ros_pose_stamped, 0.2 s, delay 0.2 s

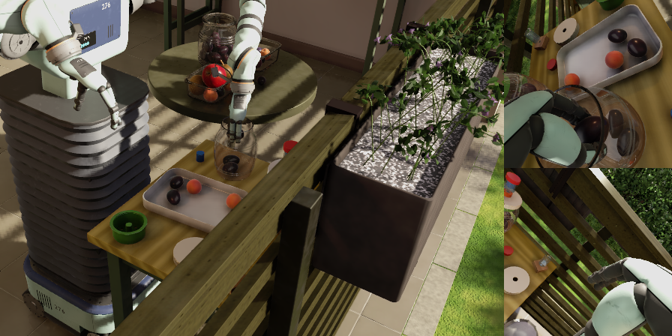R 431 -360 381, 0 0 -100, 100 0 0, 81, tips 13 -10 103, 18 89 104, 3 90 105. L 472 113 128, -17 27 -95, -50 81 32, 28, tips 13 -32 104, 18 -72 107, 4 -74 106. Base. Camera 1127 -1040 939, -37 73 -58, 86 50 8
right_pose: {position: {x: 0.4313, y: -0.3597, z: 0.3810}, orientation: {x: 0.707, y: 0.707, z: 0.002, w: 0.001}}
right_gripper: {position: 0.0806}
right_thumb: {thumb_x: 0.0126, thumb_y: -0.0103, thumb_z: 0.1033}
right_index: {index_x: 0.0178, index_y: 0.0890, index_z: 0.1043}
right_middle: {middle_x: 0.0034, middle_y: 0.0896, middle_z: 0.1053}
left_pose: {position: {x: 0.4715, y: 0.1127, z: 0.1284}, orientation: {x: 0.270, y: -0.949, z: -0.155, w: 0.044}}
left_gripper: {position: 0.0280}
left_thumb: {thumb_x: 0.0127, thumb_y: -0.0323, thumb_z: 0.1035}
left_index: {index_x: 0.0185, index_y: -0.0723, index_z: 0.1068}
left_middle: {middle_x: 0.0039, middle_y: -0.0736, middle_z: 0.1064}
base: {forward: 0.0000, left: 0.0000, turn_left: 0.000}

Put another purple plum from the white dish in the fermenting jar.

right_pose: {position: {x: 0.4316, y: -0.3601, z: 0.3807}, orientation: {x: 0.707, y: 0.707, z: 0.002, w: 0.000}}
left_pose: {position: {x: 0.4700, y: 0.1150, z: 0.0762}, orientation: {x: 0.271, y: -0.938, z: -0.205, w: 0.071}}
left_gripper: {position: 0.0133}
left_thumb: {thumb_x: 0.0134, thumb_y: -0.0402, thumb_z: 0.1007}
left_index: {index_x: 0.0179, index_y: -0.0667, index_z: 0.1068}
left_middle: {middle_x: 0.0041, middle_y: -0.0702, middle_z: 0.1065}
base: {forward: 0.0001, left: -0.0001, turn_left: 0.000}
